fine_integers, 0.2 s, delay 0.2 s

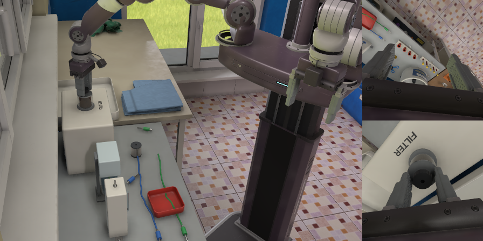R 432 -568 290, 0 -1 -100, 90 43 0, 42. L 340 235 546, 0 0 -100, 0 100 0, 94. Base. Camera 1147 528 1019, -63 -54 -55, -68 73 6
43151,-56785,28994,16802,26491,-117,4205,33966,23530,54616,-1,-31395,-11,9400,0,0,0

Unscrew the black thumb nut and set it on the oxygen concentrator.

43179,-56840,29001,27296,15457,-74,4205,33957,23532,54619,-1,-31403,-2,9400,-13,-10,0
